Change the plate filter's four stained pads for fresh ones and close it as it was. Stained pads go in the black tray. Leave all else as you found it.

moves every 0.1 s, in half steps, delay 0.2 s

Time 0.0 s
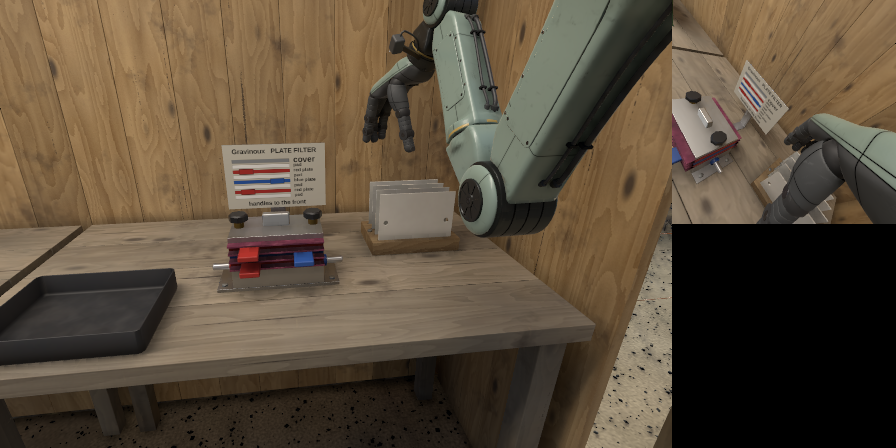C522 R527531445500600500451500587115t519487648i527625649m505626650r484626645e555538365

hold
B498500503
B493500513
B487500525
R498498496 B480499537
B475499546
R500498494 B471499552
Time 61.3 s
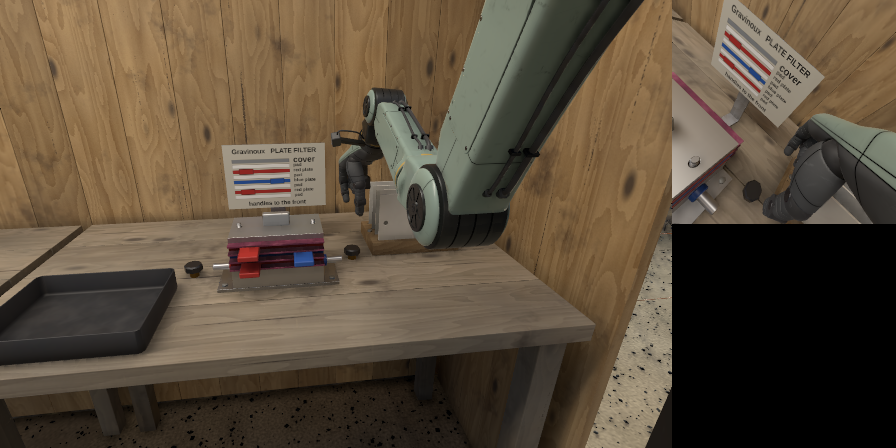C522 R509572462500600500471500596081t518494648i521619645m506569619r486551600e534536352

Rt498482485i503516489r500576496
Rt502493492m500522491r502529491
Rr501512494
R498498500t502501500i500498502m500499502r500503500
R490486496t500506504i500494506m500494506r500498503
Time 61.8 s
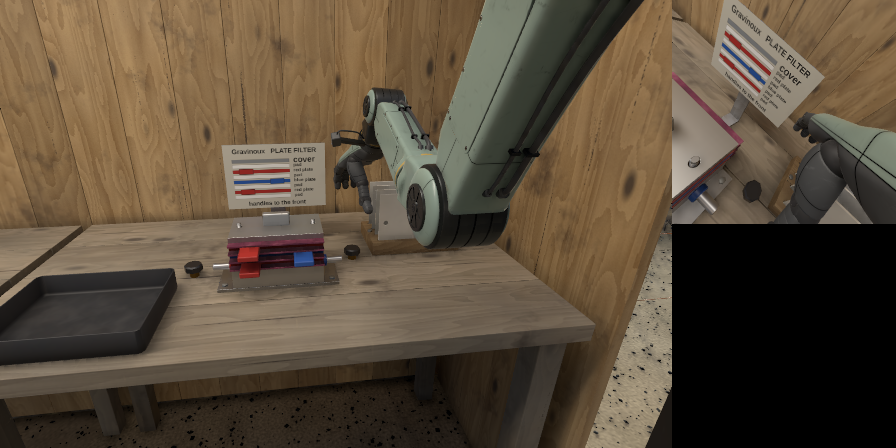C522 R509572462500600500471500596115t519457627i527655626m505655627r484652626e534536352

R476472490t500509509i500491509m500491509r500491508
R452466477500504500500t500511510i500489510m500489510r500489509
R430466465500508500500t500512509i500489509m500489509r500489509
R412472457500510500500t500510506i500488508m500489508r500489508
R402478455500512500500i500489508m500489508r500489508
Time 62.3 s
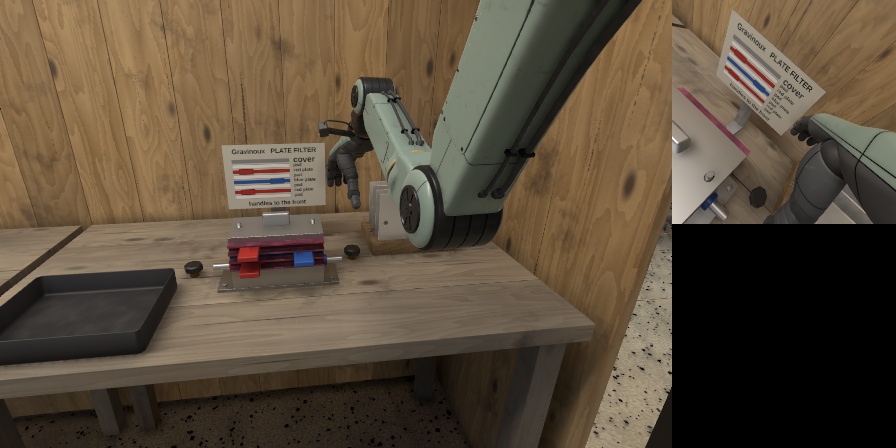C522 R499565458500600500474500597115t519469637i527642638m505643639r484643635e530537351

R401484453500514500500t500504502i500489507m500489507r500489507
R403488451500512500500t500502501i500489506m500488506r500489506
R411494453498510500500t500503502i500488505m500489504r500489503
R422500461498508500500t500505503i500489502m500489501r500489502
R446508471t500508505i500489501m500489500r500489500
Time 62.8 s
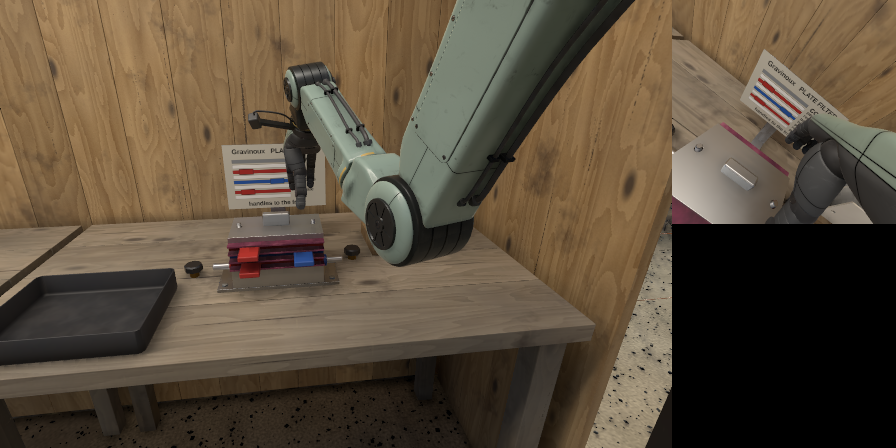C522 R473561444500600500486500599115t519477642i527625649m505625649r484625645e519537345

R468512484t500510505i501491500m500489500r500490500
R486508492500500502500t500511504i501491500m500489501r500490500
Rt500512502i500490500m500489500r500490500
Rt500510501i500490500m500489500r500489500
Rt500509500i500490500m500489500r500489500
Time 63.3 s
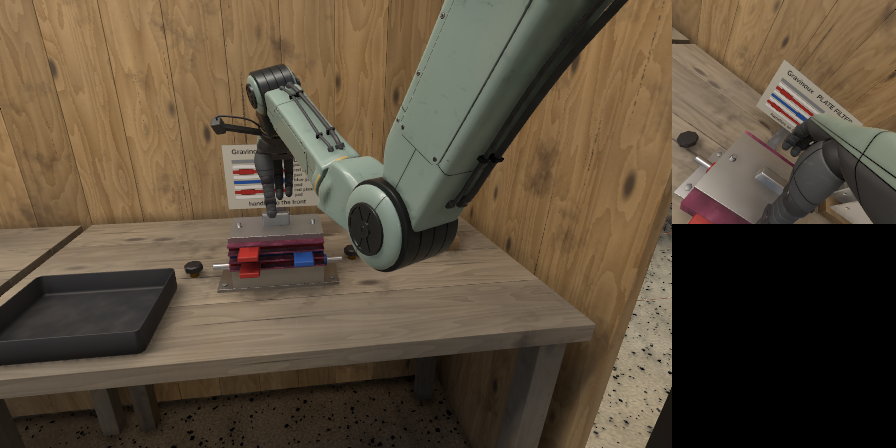C522 R464563440500600500488500599097t519492649i527608650m505608650r484609645e516537343

Rt500509500i500489500m500489500r500489500
Rt500510500i500489500m500489500r500489500
Rt500510500i500489500m500489500r500489500
Rt500511500i500489500m500494500r500490500
R500500500t500511500i500494500m500495500r500495500
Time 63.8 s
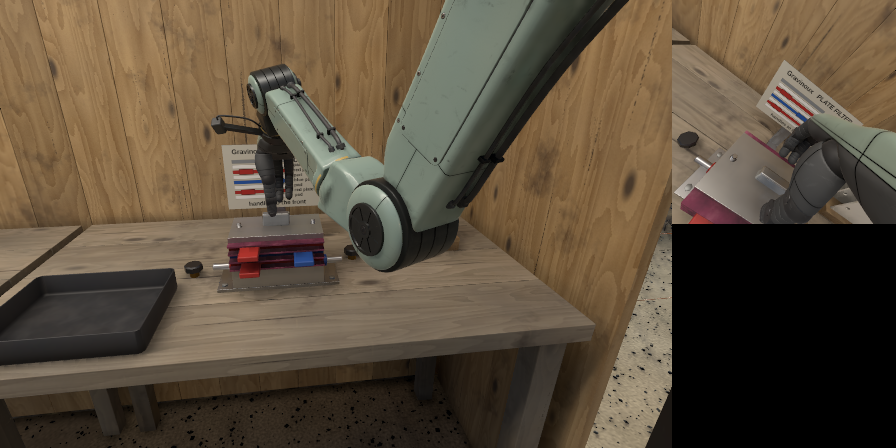C522 R464563440500600500488500599064t519507649i527591650m505590650r484591645e516537343

Rt500511500i500496500m500496500r500497500
Rt500511500
Rt500511500
Rt500506499i500496499m500498499
R500502500t500501500i500500499m500500499
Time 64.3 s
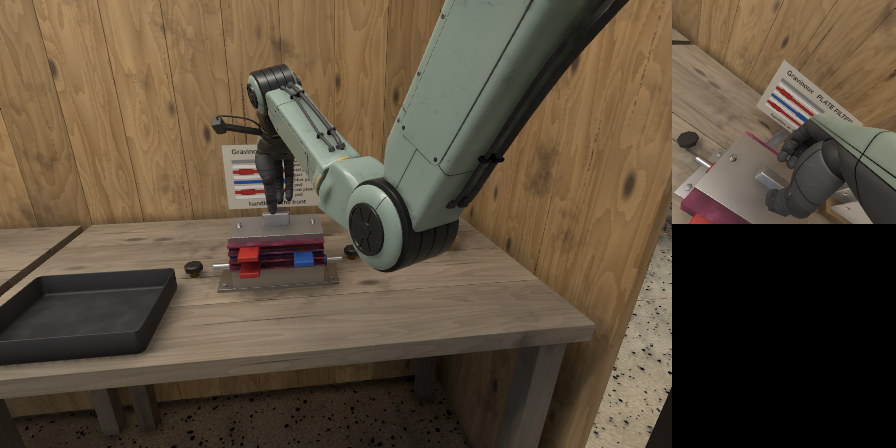C522 R464563440500600500488500599041t520524649i527584650m505584650r484585645e516537343

R500514500t500502500i500501500m500501500
R498528502t500507499i500497500m500499500r500497500
R498532502t501518496i500490498m500495499r500493500
R500532500t500501500i500499500m500498500r500498500
R500528500t500499501i500499501m500496501r500497500
